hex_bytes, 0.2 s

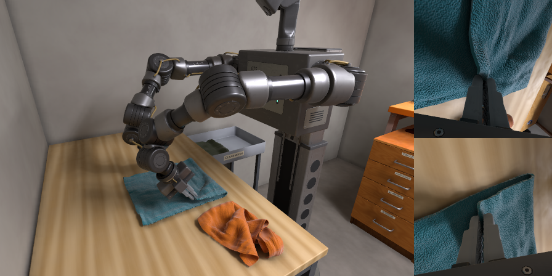R -165 485 858, 51 81 28, 71 -58 40, 4. L -50 486 649, 51 81 28, 71 -58 39, 4. Base. Camera 1320, 0 39 92, 100 0 0

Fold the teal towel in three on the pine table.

7FE7D78117F0807806F6A8037DF813800800800F84800800800
